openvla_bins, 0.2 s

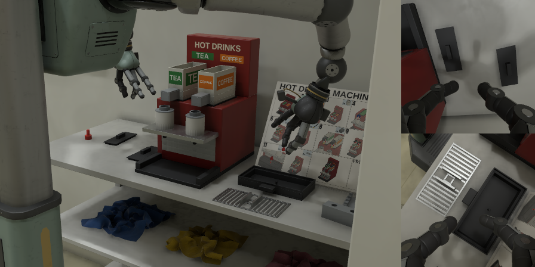R 237 31 1321, -42 85 31, -8 -37 92, 28, tips 0 -24 144, 23 102 129, 0 22 146, -23 103 129. L -242 -136 1640, 7 95 31, -71 -17 68, 24, tips 0 22 145, 23 -100 132, 0 -20 147, -23 -103 129. Base. Camera 576, 2 -95 -30

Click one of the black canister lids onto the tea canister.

128 128 128 128 128 128 58 128 128 128 128 128 128 128 128 128 128 128 128 115 145 164 122 97 120 49 128 128 128 128 128 128 128 128 128 128 128 128 128 128 128
